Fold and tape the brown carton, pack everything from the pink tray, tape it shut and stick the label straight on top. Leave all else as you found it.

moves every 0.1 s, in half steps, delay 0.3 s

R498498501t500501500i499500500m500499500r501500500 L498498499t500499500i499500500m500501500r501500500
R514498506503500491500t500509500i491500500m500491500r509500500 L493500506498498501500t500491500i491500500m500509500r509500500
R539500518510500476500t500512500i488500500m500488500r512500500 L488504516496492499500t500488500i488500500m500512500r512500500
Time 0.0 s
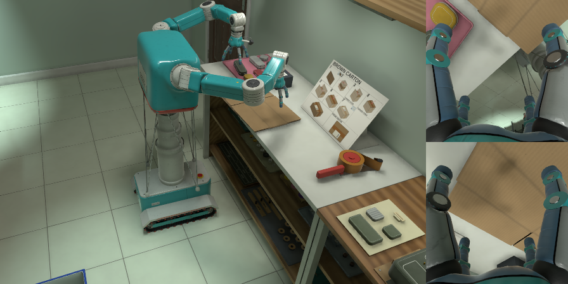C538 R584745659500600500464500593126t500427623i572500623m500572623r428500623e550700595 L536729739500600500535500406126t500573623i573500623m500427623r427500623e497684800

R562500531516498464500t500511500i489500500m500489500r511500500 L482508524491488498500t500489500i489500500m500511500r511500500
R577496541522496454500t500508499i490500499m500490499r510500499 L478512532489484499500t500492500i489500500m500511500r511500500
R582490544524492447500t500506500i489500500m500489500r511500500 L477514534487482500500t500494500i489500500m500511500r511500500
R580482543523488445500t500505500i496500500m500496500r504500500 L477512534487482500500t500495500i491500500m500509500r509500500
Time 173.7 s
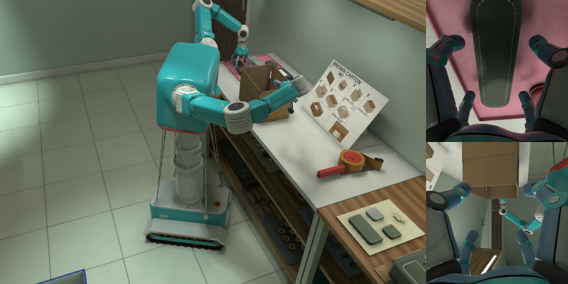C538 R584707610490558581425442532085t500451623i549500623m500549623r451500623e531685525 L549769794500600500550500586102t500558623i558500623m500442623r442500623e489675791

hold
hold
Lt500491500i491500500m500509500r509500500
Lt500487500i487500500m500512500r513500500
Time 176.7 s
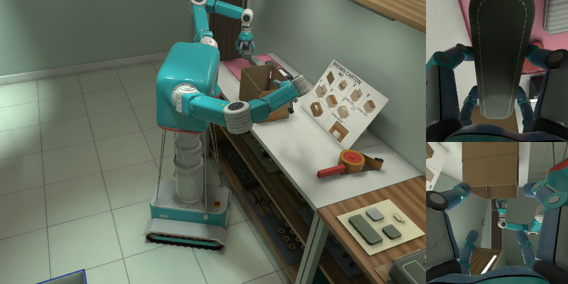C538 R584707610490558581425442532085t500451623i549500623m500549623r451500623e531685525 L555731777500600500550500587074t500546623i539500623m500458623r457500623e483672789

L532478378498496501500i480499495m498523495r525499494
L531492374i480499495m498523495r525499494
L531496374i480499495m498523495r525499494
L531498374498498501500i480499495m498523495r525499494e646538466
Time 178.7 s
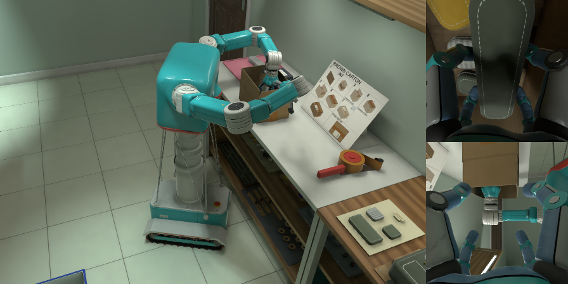C538 R584707610490558581425442532085t500451623i549500623m500549623r451500623e531685525 L582763686500600499544501590074t500546623i539500623m500458623r457500623e565707757

L496524501i480499495m497523495r525499494
L498512501i480499495m496523495r525499494
L498502501i480499495m496523495r525499494
Li480499495m496523495r525499494
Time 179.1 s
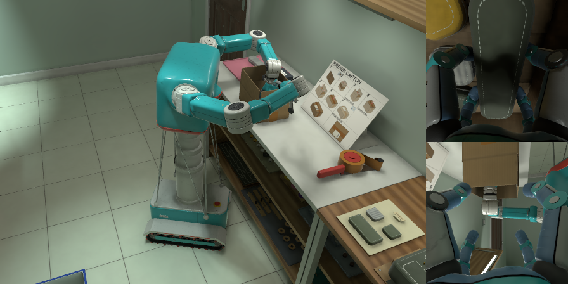C538 R584707610490558581425442532085t500451623i549500623m500549623r451500623e531685525 L582770686500600500544500590074t500546623i539500623m500458623r457500623e566711757

Li480499495m496523495r525499494
Lt500492500i485499497m497517497r519499497
Lt500497500i495500499m499506499r507500499
Lt500501500i501500500m500499500r499500500
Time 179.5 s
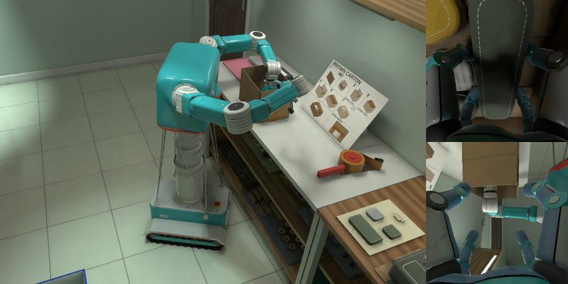C538 R584707610490558581425442532085t500451623i549500623m500549623r451500623e531685525 L582771686500600500544500590074t500546623i539500623m500458623r457500623e566711757

Lt500502500i502500500m500498500r498500500
Lt500503500i503500500m500497500r497500500
Lt500504500i504500500m500496500r496500500
Lt500508500i513500500m500490500r491500500
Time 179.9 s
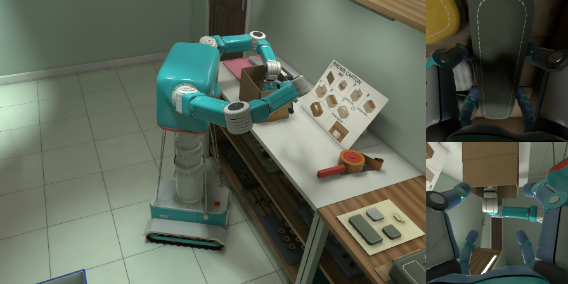C538 R584707610490558581425442532085t500451623i549500623m500549623r451500623e531685525 L582771686500600500544500590078t500548623i541500623m500456623r455500623e566711757

Lt500506500
Lt500501500i508500500m500494500r495500500
Li502500500m500498500
L498490501
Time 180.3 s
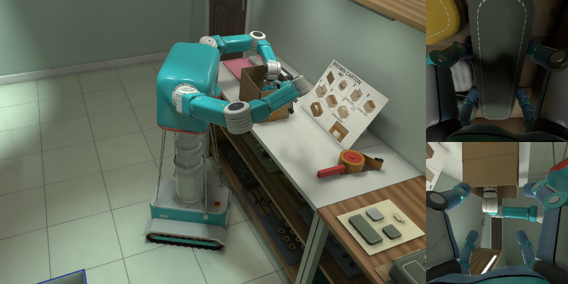C538 R584707610490558581425442532085t500451623i549500623m500549623r451500623e531685525 L582771686500600500544500590090t500554623i549500623m500450623r450500623e566711757

L498460501
L498422499
L495388497
L489370497
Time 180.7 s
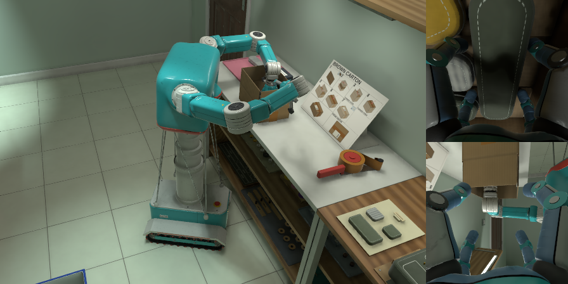C538 R584707610490558581425442532085t500451623i549500623m500549623r451500623e531685525 L582770686500600500544500590093t500553623i553500623m500447623r447500623e566710757

L484362496
L482364501
L483384528498498501500
L484412563
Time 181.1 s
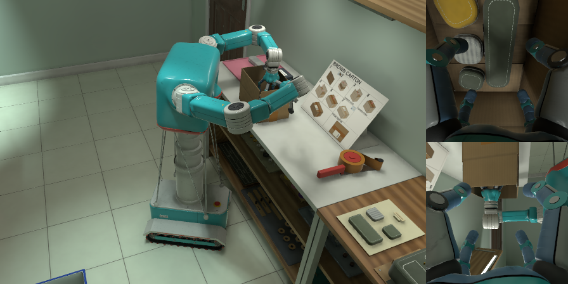C538 R584707610490558581425442532085t500451623i549500623m500549623r451500623e531685525 L581745686500600500544500590093t500553623i553500623m500447623r447500623e565696756

L488454600500498500500
L496490625
L499506636501496502500
L499506636e396492586
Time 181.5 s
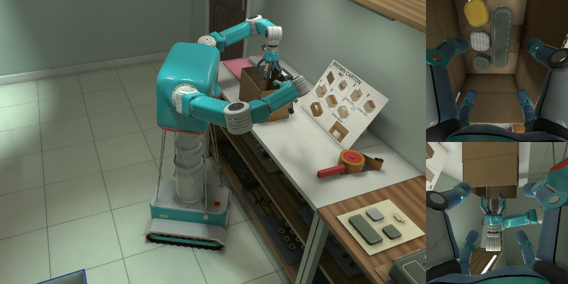C538 R584707610490558581425442532085t500451623i549500623m500549623r451500623e531685525 L578723698500600500543500590093t500553623i553500623m500447623r447500623e557688766

L497502637502496499500
L497500635
L500516632502498499500
L501536627502498499500
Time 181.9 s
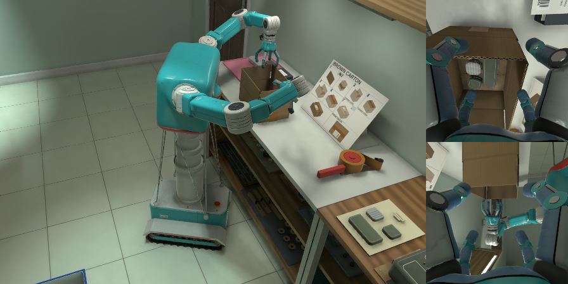C538 R584707610490558581425442532085t500451623i549500623m500549623r451500623e531685525 L578725728500600500540501592093t500553623i553500623m500447623r447500623e535687785

L499562615502496499500
L498580603
L498590599
L498588597500498500500
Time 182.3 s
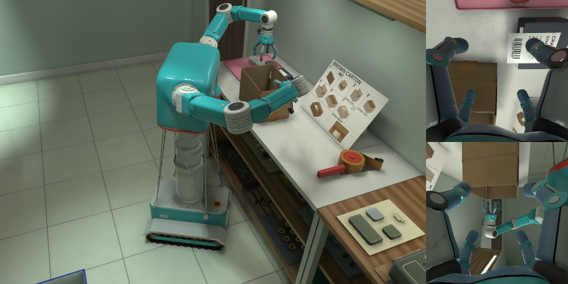C538 R584707610490558581425442532085t500451623i549500623m500549623r451500623e531685525 L578731753500600500539500592093t500553623i553500623m500447623r447500623e516684792

L498568578
L499544551501498498500
L497522526
hold
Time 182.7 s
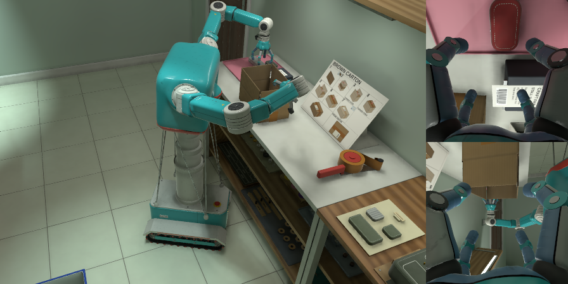C538 R584707610490558581425442532085t500451623i549500623m500549623r451500623e531685525 L578751775499600499537501593093t500553623i553500623m500447623r447500623e509684793

hold
L499496498
hold
hold
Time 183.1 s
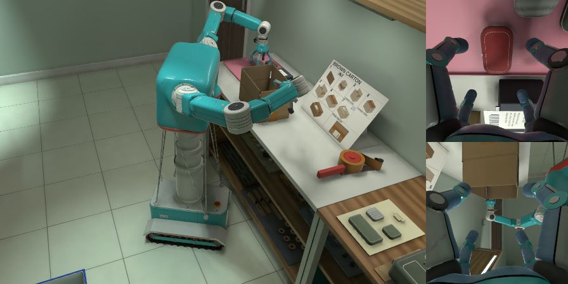C538 R584707610490558581425442532085t500451623i549500623m500549623r451500623e531685525 L578755779500600500536500593093t500553623i553500623m500447623r447500623e509684794

L500512500500504500500t500508500i508500500m500492500r492500500
L502530499500506500500
L502542499500506500500i507500500
L501548498500506500500
L499552498500506500500
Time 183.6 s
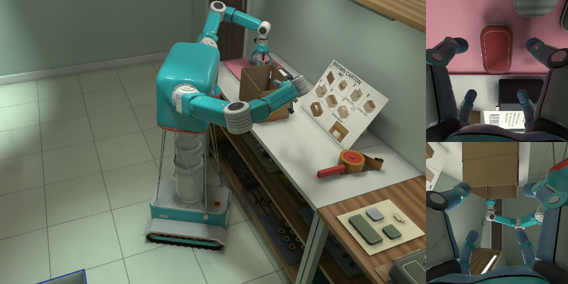C538 R584707610490558581425442532085t500451623i549500623m500549623r451500623e531685525 L578758779500600500539500592104t500559623i558500623m500441623r441500623e510685794

L500550500
L498540501
L498526501
L498512501
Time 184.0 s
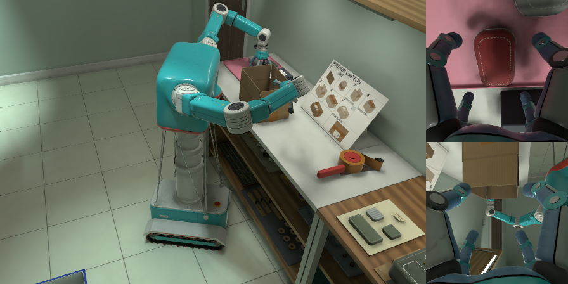C538 R584707610490558581425442532085t500451623i549500623m500549623r451500623e531685525 L579769778500600500542500591109t500561623i561500623m500439623r439500623e513689794

hold
hold
hold
Lt500490500i492500500m500508500r508500500
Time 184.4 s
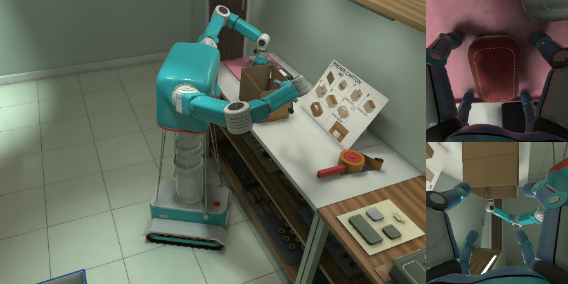C538 R584707610490558581425442532085t500451623i549500623m500549623r451500623e531685525 L579773778500600500542500591109t500561623i561500623m500439623r439500623e514690794

Lt500486500i488500500m500512500r512500500
Li488500500m500512500r512500500
Li488500500m500512500r512500500
Li488500500m500512500r512500500
Lt500498500i501500500m500510500r499500500
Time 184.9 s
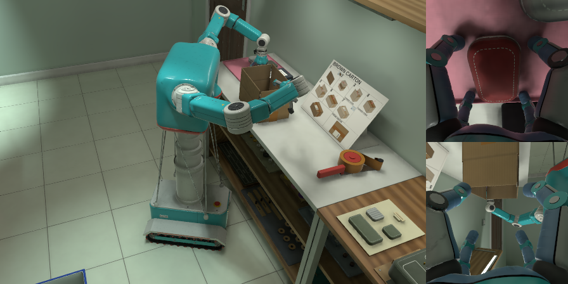C538 R584707610490558581425442532085t500451623i549500623m500549623r451500623e531685525 L579773778500600500542500591090t500551623i553500623m500447623r447500623e514690794

Lt500495500i502500500m500499500r499500500
Lt500502500i496500500m500504500r505500500
Lt500496500i485500499m500514498r517500499
Lt500489499i475500496m500525495r525500496
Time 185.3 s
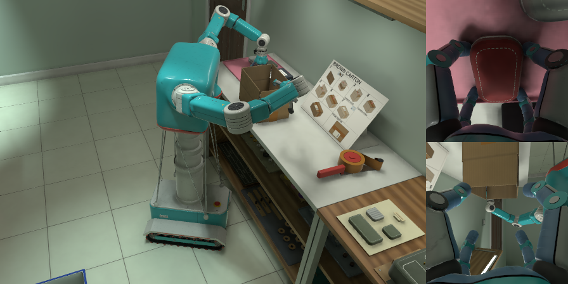C538 R584707610490558581425442532085t500451623i549500623m500549623r451500623e531685525 L579773778500600500542500591078t500547623i549500623m500455623r451500623e514690794

L500492500t500485498i474500495m500526494r527500495
L500478500i476500495r527500494
L498458501
L498440499t500487498m499525494
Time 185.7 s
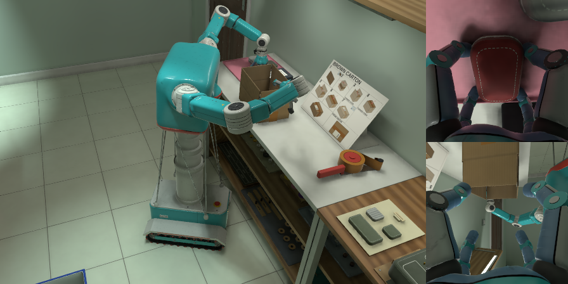C538 R584707610490558581425442532085t500451623i549500623m500549623r451500623e531685525 L579773778500600500542500591075t500546623i545500623m500457623r453500623e514690794

L498446499m499525494r526500495
hold
L498492501
hold
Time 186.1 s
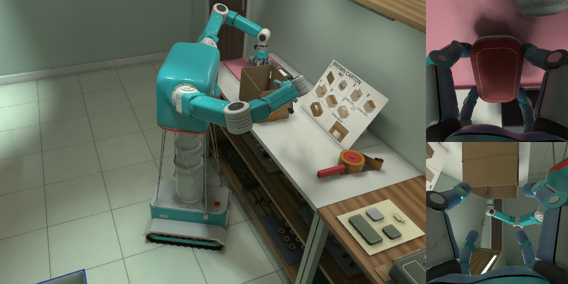C538 R584707610490558581425442532085t500451623i549500623m500549623r451500623e531685525 L579762778500600500542500591075t500546623i545500623m500457623r453500623e511686794

Lm499525494
L500480492m499525494
L501448477m498525494
L501414462m498525494
L502388451m498525494
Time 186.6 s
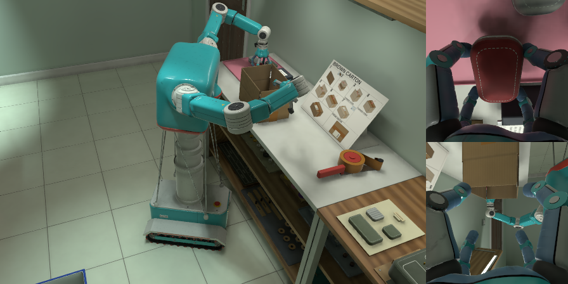C538 R584707610490558581425442532085t500451623i549500623m500549623r451500623e531685525 L579760778500600500542500591075t500546623i545500623m500457623r453500623e511686794

L503388441500490500500m498525494
L503404432498470501500m498525494
L504420430498454501500m498525494
L505438427498446501500m498525494e543506491
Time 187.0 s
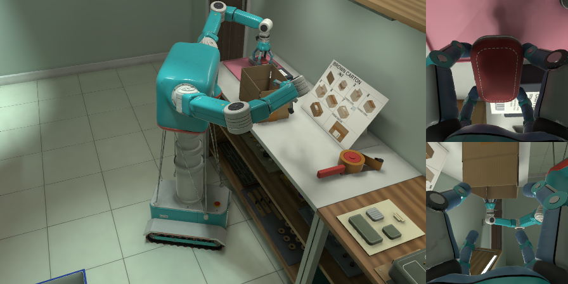C538 R584707610490558581425442532085t500451623i549500623m500549623r451500623e531685525 L579742769501600500541500591075t500546623i545500623m500457623r453500623e511683793

L503452422501440502500m497525494e552504486
L502462410501438502500m497525494
L501474393498440501500m497525494
L498488377498440501500m497525494
